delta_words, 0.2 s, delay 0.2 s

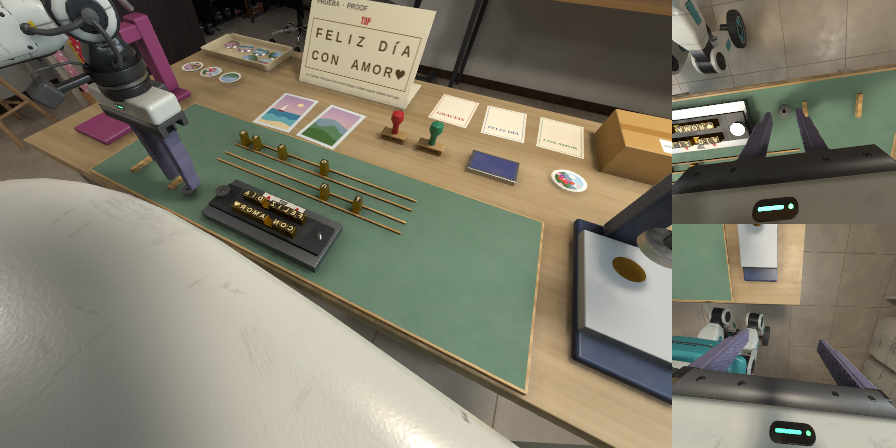R 390 132 -103, 0 100 0, 82 0 -58, 128. L -290 358 382, 0 100 0, -88 0 47, 44. Base. Head 35 53. Camera 1171, 0 80 60, 100 0 0

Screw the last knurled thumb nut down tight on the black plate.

R right 0 L down 5 tipaway 0 B500500500
